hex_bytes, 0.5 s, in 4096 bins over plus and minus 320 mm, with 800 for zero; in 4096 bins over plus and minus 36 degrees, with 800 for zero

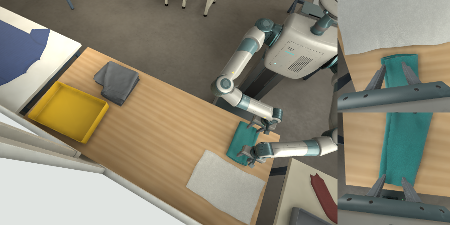R 600 1140 353, 0 100 0, -88 0 48, 57. L 499 1138 160, 0 100 0, -88 0 47, 58. Base. Camera 1986, 1 92 38, 100 -1 0

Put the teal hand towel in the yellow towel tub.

7FA7FF88D81B7E98008D17F98008938008008008BE800800800
